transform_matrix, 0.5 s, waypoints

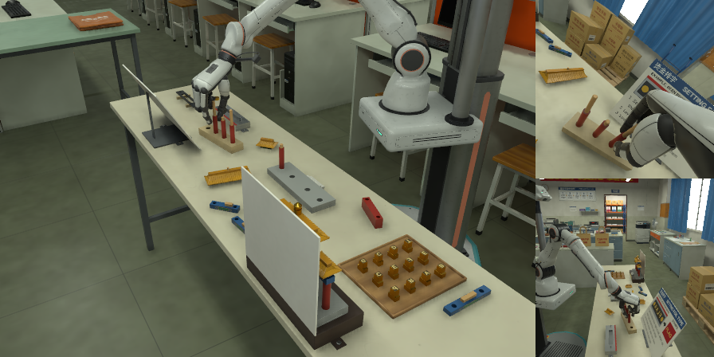R 712 -90 84, 3 4 -100, 87 49 5, 8, tips 22 45 177, 22 86 178, 9 62 105, -14 57 94, -30 56 85. Base. Camera 788 1483 781, -14 -84 -52, -98 18 -2
matrix: -0.495 0.868 0.030 0.712 0.869 0.494 0.044 -0.090 0.023 0.047 -0.999 0.084; gripper: 0.008; thumb: 0.022 0.045 0.177; index: 0.022 0.086 0.178; middle: 0.009 0.062 0.105; ring: -0.014 0.057 0.094; little: -0.030 0.056 0.085
base: 0.000 0.000 0.000

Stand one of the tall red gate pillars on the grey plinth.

matrix: -0.495 0.868 0.030 0.712 0.869 0.494 0.044 -0.090 0.023 0.048 -0.999 0.084; gripper: 0.000; thumb: 0.022 0.052 0.175; index: 0.023 0.076 0.177; middle: 0.009 0.062 0.104; ring: -0.014 0.057 0.092; little: -0.030 0.056 0.083
